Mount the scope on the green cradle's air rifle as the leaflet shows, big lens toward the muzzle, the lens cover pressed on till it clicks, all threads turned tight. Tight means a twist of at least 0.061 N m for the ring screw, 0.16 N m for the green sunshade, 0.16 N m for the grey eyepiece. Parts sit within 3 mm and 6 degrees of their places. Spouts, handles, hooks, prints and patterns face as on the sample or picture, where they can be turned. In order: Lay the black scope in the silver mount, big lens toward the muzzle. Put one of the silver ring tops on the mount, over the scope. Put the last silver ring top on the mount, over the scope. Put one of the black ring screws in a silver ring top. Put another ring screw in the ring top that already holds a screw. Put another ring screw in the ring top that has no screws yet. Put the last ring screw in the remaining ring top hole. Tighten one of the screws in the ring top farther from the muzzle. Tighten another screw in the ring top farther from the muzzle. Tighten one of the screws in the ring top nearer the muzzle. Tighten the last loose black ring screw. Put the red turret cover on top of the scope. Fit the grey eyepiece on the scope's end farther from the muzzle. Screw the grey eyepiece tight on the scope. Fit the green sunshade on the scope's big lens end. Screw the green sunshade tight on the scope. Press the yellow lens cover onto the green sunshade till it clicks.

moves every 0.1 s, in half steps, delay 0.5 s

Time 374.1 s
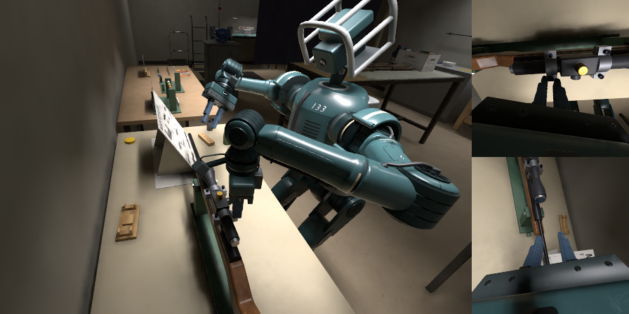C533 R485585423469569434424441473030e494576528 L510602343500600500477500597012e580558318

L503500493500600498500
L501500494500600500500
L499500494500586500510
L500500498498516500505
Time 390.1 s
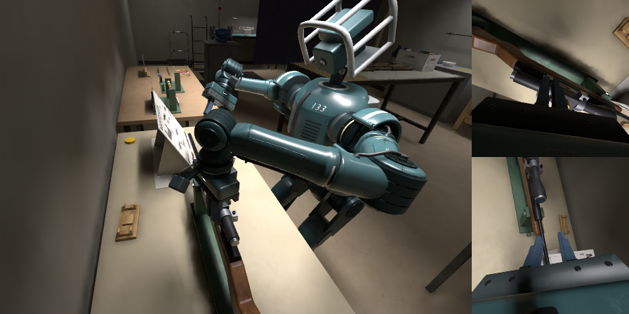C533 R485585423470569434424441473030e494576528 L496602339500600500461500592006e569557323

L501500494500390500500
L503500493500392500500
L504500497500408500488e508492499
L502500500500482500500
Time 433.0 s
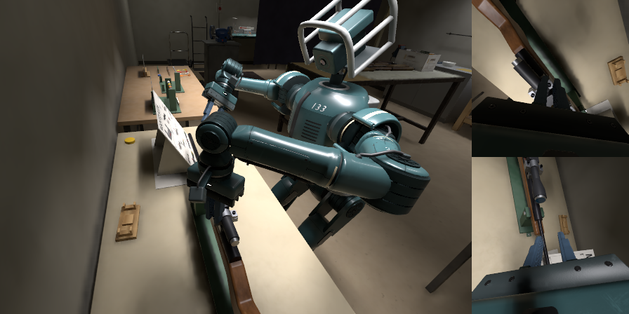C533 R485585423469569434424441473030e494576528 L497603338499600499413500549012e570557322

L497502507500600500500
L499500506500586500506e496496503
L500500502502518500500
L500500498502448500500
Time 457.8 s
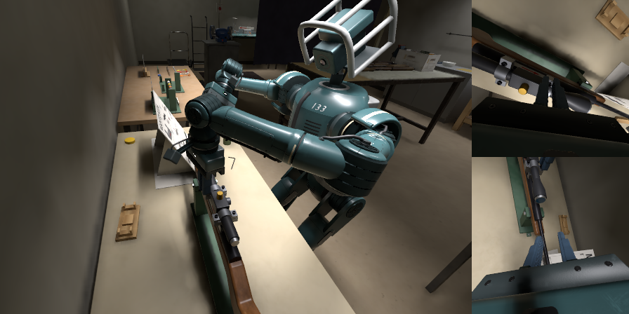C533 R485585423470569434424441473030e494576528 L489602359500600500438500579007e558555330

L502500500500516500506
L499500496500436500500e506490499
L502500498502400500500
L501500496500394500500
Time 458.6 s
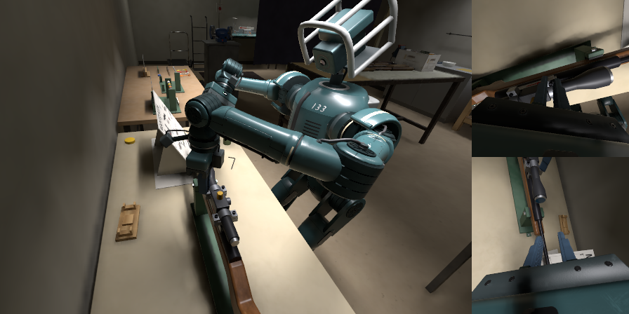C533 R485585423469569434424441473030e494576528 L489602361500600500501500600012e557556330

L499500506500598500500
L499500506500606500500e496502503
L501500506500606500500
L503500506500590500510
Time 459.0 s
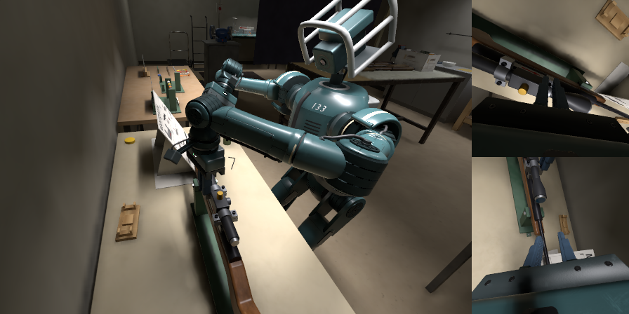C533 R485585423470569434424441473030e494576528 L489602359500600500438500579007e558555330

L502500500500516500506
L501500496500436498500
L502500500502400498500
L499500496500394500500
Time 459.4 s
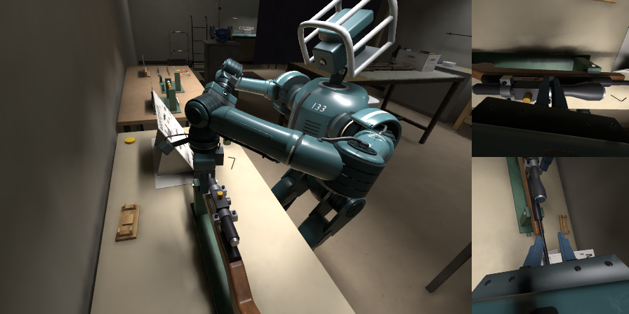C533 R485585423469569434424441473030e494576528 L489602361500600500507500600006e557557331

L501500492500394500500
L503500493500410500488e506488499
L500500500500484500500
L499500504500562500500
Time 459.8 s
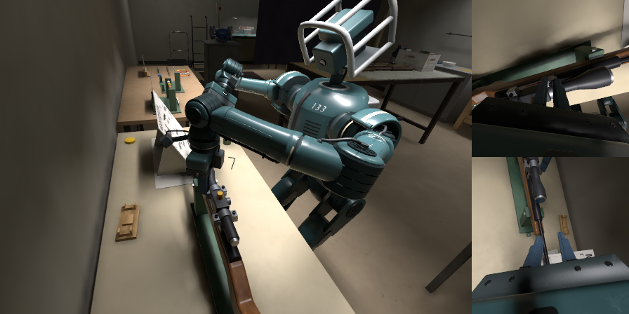C533 R485585423469569434424441473030e494576528 L489602361501600500501500600012e557557331

L499500506500598500500
L501500506500606500500
L501500506500606500500
L503500506500590500510
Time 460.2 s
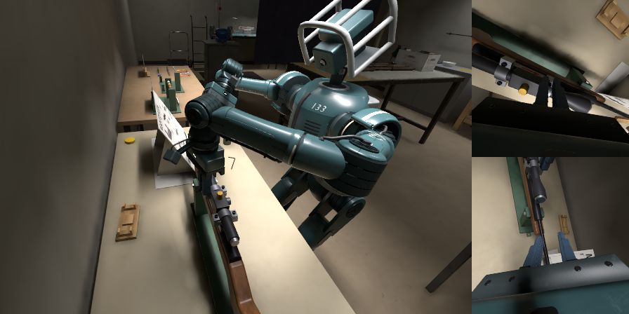C533 R485585423469569434424441473030e494576528 L489602359500600500439500579007e558555330

L502500500500514500506
L501500496500436500500e504490499
L502500500502402500500
L501500496500394500500
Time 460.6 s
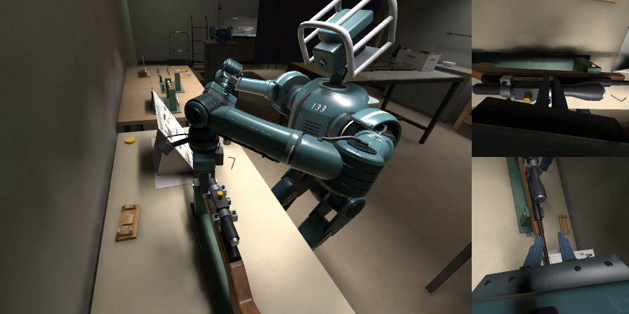C533 R485585423470569434424441473030e494576528 L489602361500600500507500600006e557557331

L501502494500394500500
L501500494500410500488
L500498498500484500500
L499500504500562500500
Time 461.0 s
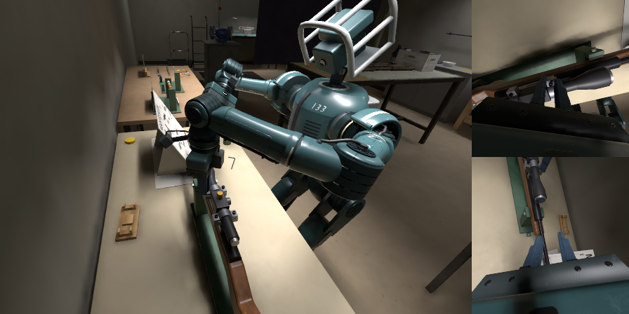C533 R485585423469569434424441473030e494576528 L489602361500600500500500600016e557556330

L499500506500598500500e496502503
L499500506500606500500
L501500506500606500500
L503500506500590500510
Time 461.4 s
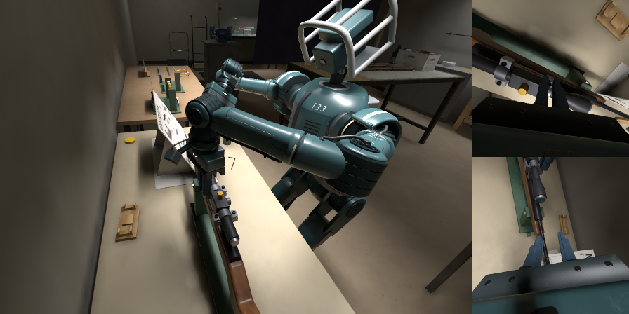C533 R485585423470569434424441473030e494576528 L489602359500600500438500579007e558556330

L502500500500516500506
L502500498502436498500
L501500496502400498500
L499500494500396500500e508486499
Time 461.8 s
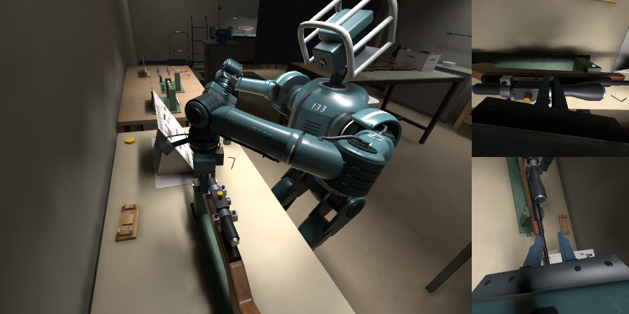C533 R485585423469569434424441473030e494576528 L489602361500600500506500600006e557557331

L501500494500396500500
L503500495500410500488
L500500498500484500500
L499500504500562500500
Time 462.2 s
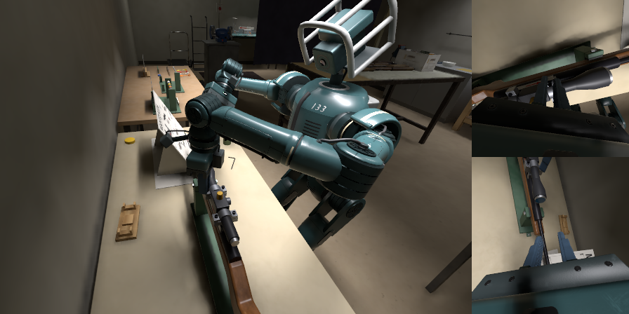C533 R485585423469569434424441473030e494576528 L489602361501600501500499600012e557557331

L499500506500598500500
L499500506500604500500
L501500506500606500500
L503500506500590500510
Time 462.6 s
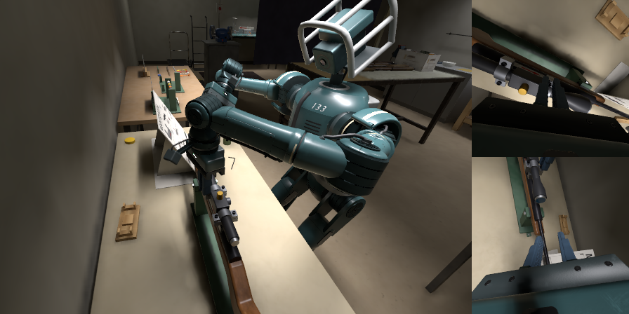C533 R485585423470569434424441473030e494576528 L489602359500600501438500579007e558555330

L502500500500516500506
L499500496500438500500e506490499
L502500500502402500500
L501500496500394500500
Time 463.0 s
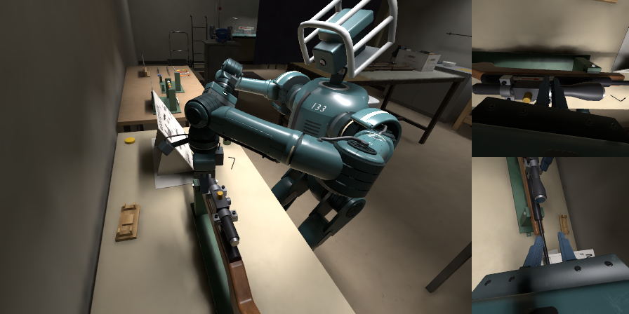C533 R485585423469569434424441473030e494576528 L489602361501600501506499600006e557557331

L501502494500394500500
L501500494500410500488
L500498498500482500500
L499500504500562500500
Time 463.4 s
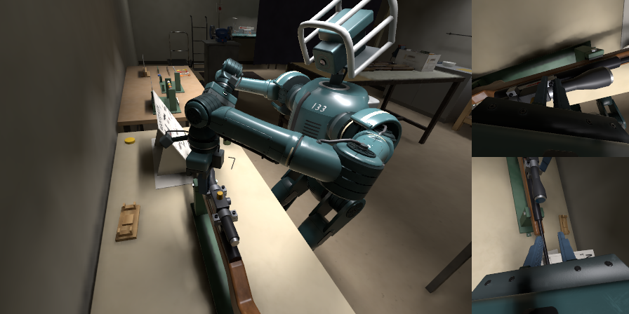C533 R485585423469569434424441473030e494576528 L489602361500600500501500600012e557556330

L499500506500598500500
L499500506500598500500e496502503
L501500504500560500500
L500500502500520500500
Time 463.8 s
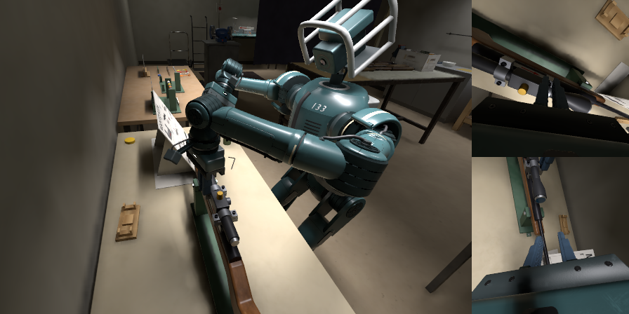C533 R485585423469569434424441473030e494576528 L489602359500600500438500579007e558556330

hold
hold
L500500502500544500500
L501500504500572500510
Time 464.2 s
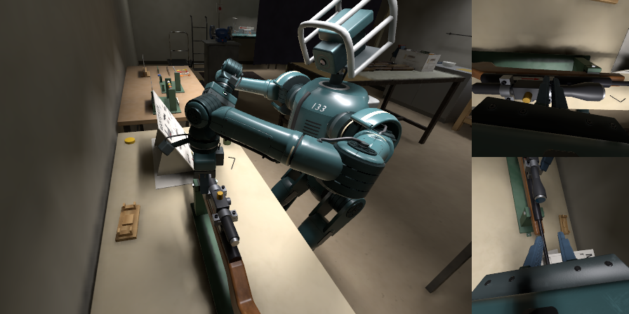C533 R485585423469569434424441473030e494576528 L489602361500600500499500600006e557556331

L500500500500512500506
L501500496502438500500
L502500498500404500500
L501498494500396500500
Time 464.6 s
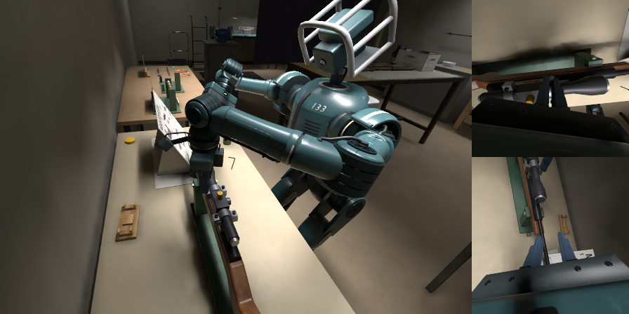C533 R485585423469569434424441473030e494576528 L489602361500600500507500600006e557557331

L501500494500396500500e508486499
L503500493500410500488
L500500500500484500500
L499500504500562498500
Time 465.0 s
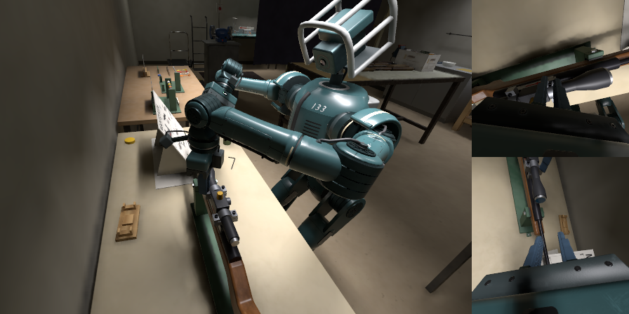C533 R485585423469569434424441473030e494576528 L489602361500600501500499600012e557557330

L499500506500598500500
L499500506500604500500
L501500506500604500500
L503500506500588500510
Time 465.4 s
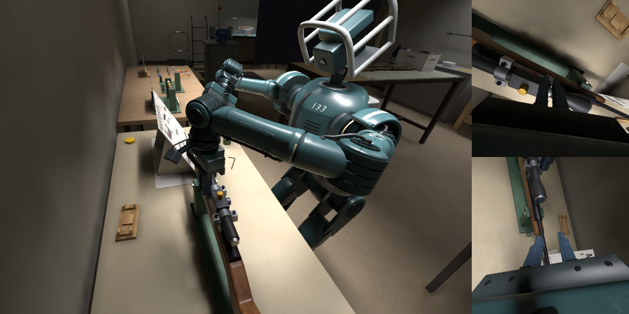C533 R485585423470569434424441473030e494576528 L489602359500600500438500579007e558555330

L502500500500516500506
L501500496502438498500e502490502
L502500498502402500500
L499500496500396500500
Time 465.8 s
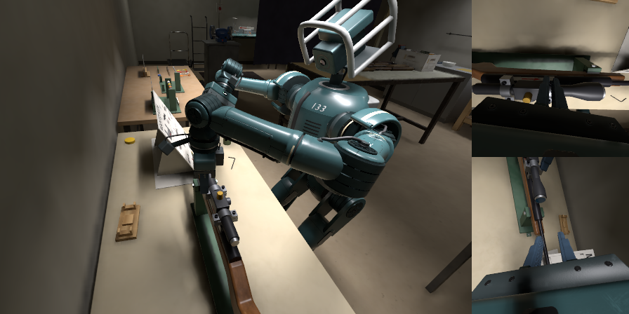C533 R485585423469569434424441473030e494576528 L489602361500600500505500600006e557557331

L501502494500396500500
L501500494500410500488
L502498498500484500500
L499498504500562500500
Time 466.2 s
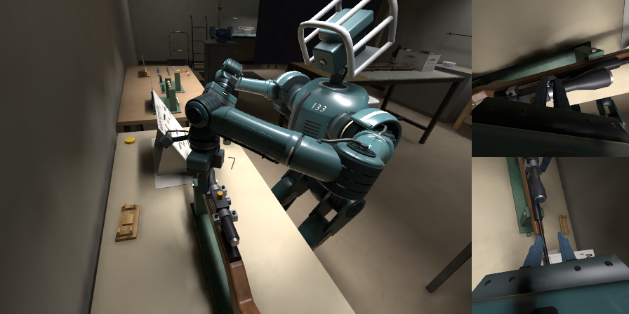C533 R485585423469569434424441473030e494576528 L489602360501600501500499600012e557556330

L499498506500596500500
L499498506500602500500
L501500506500604500500e494502503
L501500506500590500510
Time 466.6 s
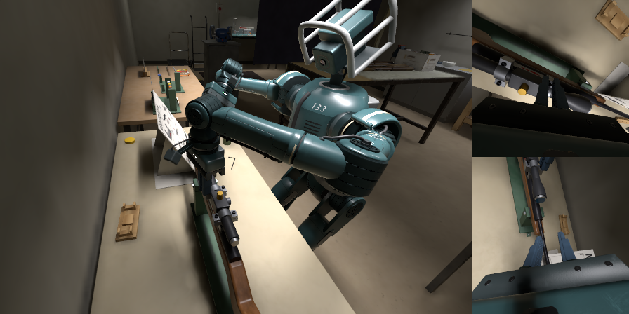C533 R485585423469569434424441473030e494576528 L489602359500600500438500579008e558556330

L502500500500516500506
L501500496502438500500
L501500494500402500500
L501500494500396498500
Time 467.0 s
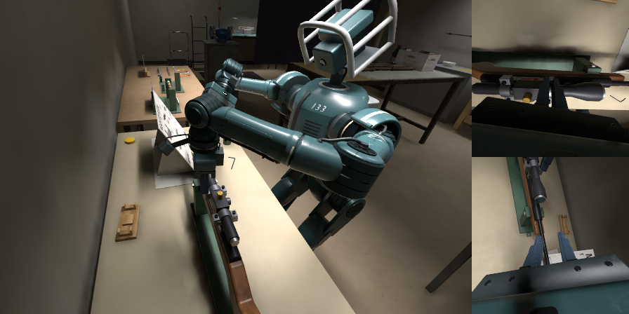C533 R485585423469569434424441473030e494576528 L489602361501600500505500600006e557557331

L501500496500396500500
L501500496500410500488e506488499
L500500500500484500500
L499500504500562500500
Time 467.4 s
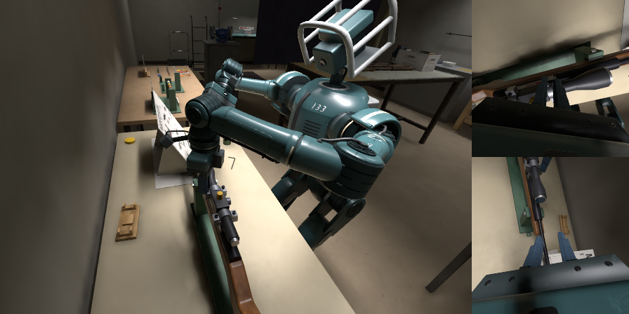C533 R485585423469569434424441473030e494576528 L489602360500600501499499600012e557557330

L499500506500598500500
L499500506500604500500
L501500506500604500500
L503500506500588500510
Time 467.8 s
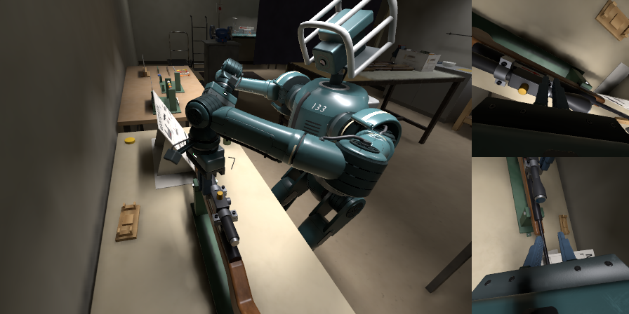C533 R485585423469569434424441473030e494576528 L489602359500600500438500578007e558555330

L502500500500514500506
L499502496502438500500e500490502
L499502494502404500500
L501498494500398500500
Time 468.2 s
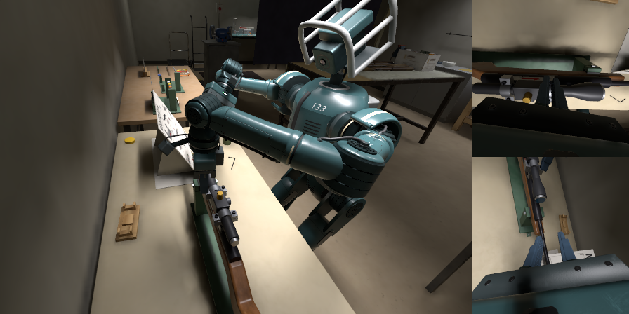C533 R485585423470569434424441473030e494576528 L489602361500600500505500600006e557557331

L503500495500396500500
L503500495500410500488
L500500498500484500500
L499500504500562498500
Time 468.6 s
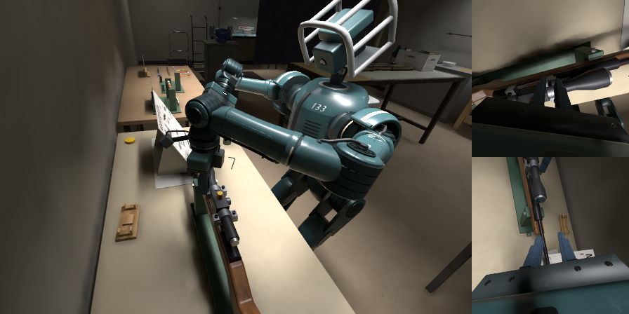C533 R485585423469569434424441473030e494576528 L489602360500600501499499600016e557556330

L499500506500596498500
L501500506500602500500
L501500506500602500500
L503500506500588500510e500500500
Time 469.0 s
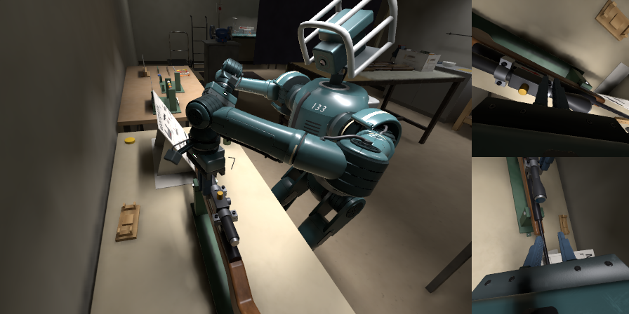C533 R485585423469569434424441473030e494576528 L489602359500600500438499579007e558556330

L502500500500516500506
L501500496502438500500
L501500494502402500500
L499500494500398500500
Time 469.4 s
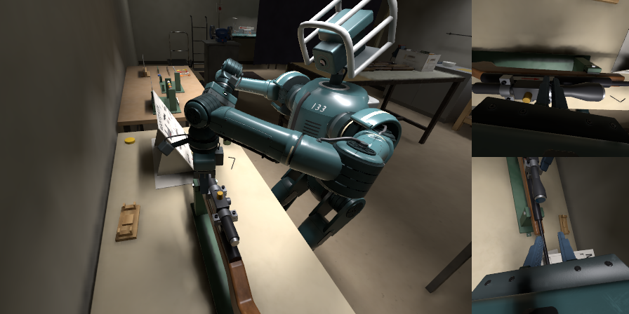C533 R485585423469569434424441473030e494576528 L489602361501600500504500600006e556558331

L501500496500398500500
L501500496500412500488
L500500498500484500500
L499500504500562500500e496498503
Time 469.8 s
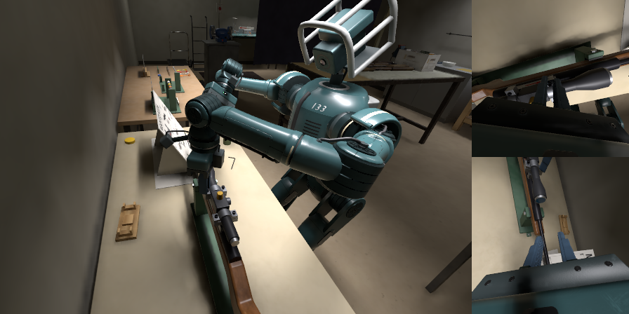C533 R485585423470569434424441473030e494576528 L489602360500600501498499600012e557557330

L499500506500596500500
L499500506500602500500
L501500506500602500500
L503500506500588500510
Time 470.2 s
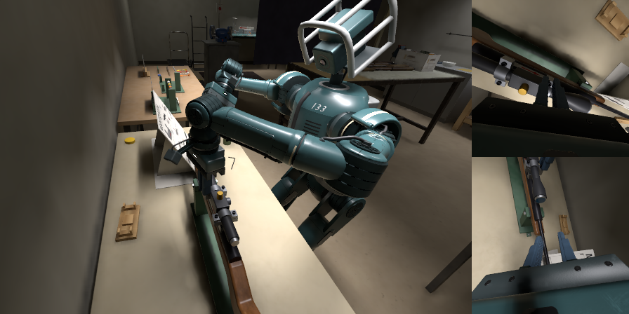C533 R485585423469569434424441473030e494576528 L489602359500600500438500579007e558556330

L502500500500516500506
L502502498500438500500
L499502494500404500500
L499500494500398500500e504488501
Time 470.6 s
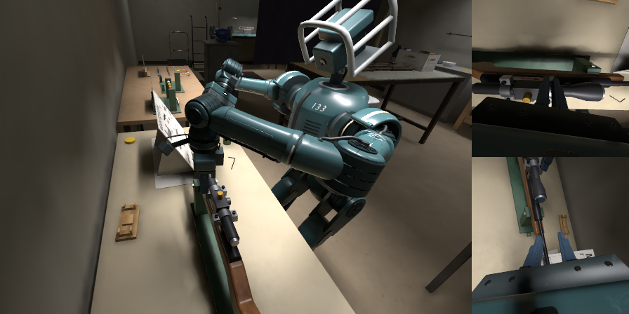C533 R485585423469569434424441473030e494576528 L489602361500600501504499600006e557557330

L501498494500396500500
L503498495500412500488
L502500500500484500500
L499500504500562500500
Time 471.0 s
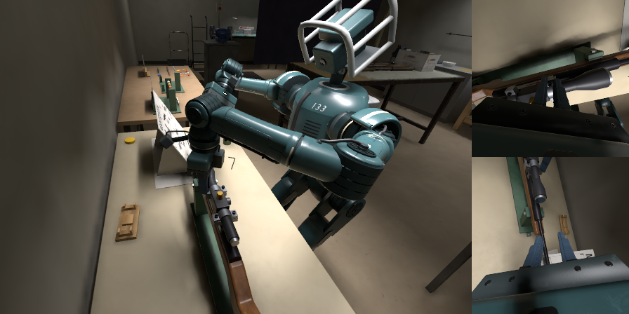C533 R485585423469569434424441473030e494576528 L489602361500600500499500600012e557557330

L499500506500596498500
L499500506500596500500
L501500504500560500500
hold
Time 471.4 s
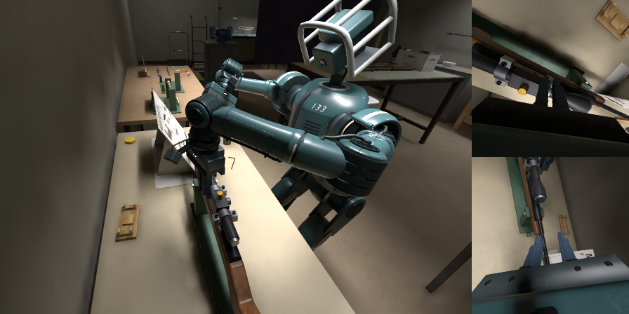C533 R485585423469569434424441473030e494576528 L489602359500600500438500579007e558555330

hold
hold
L500502502500542500500
L501502504500572500510e498500500
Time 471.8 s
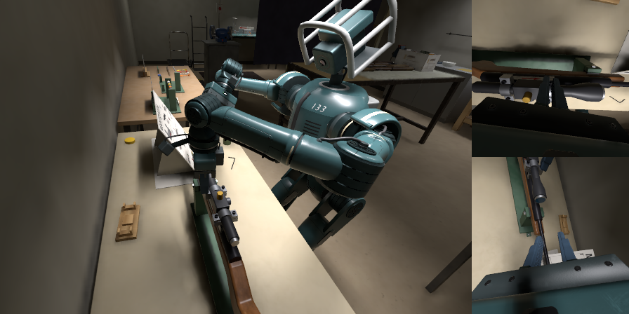C533 R485585423469569434424441473030e494576528 L489602361500600500497500600006e557557331

L500502500500514500506
L501502496502438500500
L501502494502404500500
L501500494500398500500
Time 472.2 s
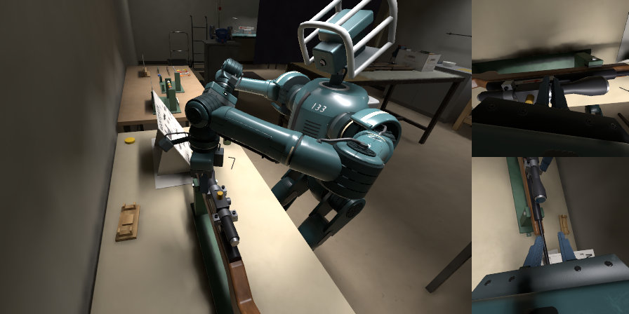C533 R485585423469569434424441473030e494576528 L489602361500600500505500600006e557558331

L501500496500398500500
L501500496500414500488
L500500498500484500500e500492502
L499500504500560498500
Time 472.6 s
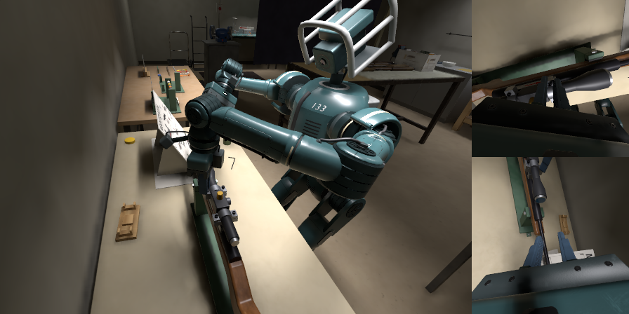C533 R485585423470569434424441473030e494576528 L489602360500600501498499600012e557557330

L499500506500596500500
L501500506500602500500
L501500506500602500500
L503500506500588500510
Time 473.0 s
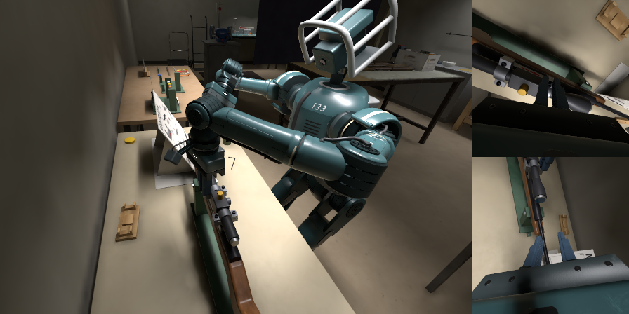C533 R485585423470569434424441473030e494576528 L489603359500600500438500579007e558556330

L502500500500516500505
L501502496500438498500
L501500496500404498500e504488501
L499498496500398500500
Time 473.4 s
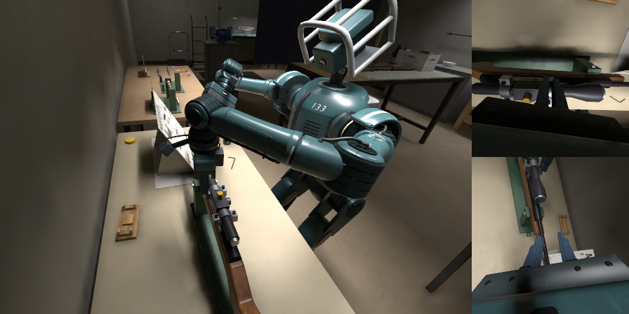C533 R485585423469569434424441473030e494576528 L489603361500600500504500600007e557557330

L501500494500398500500
L503500495500412500488
L500500500500484500500
L499500504500562500500
